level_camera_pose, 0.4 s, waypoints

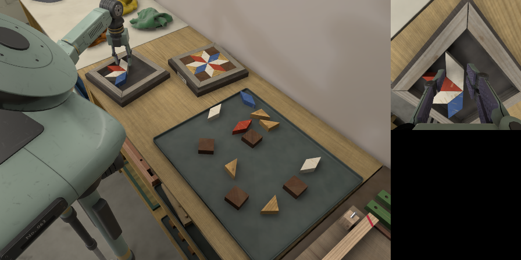R -330 818 1121, 0 100 0, 100 0 2, 44. Base. Camera 882, 0 76 65, 100 1 0
R417705530500600500600500502044 B500500500

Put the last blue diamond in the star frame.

R452699517500600501600500505051
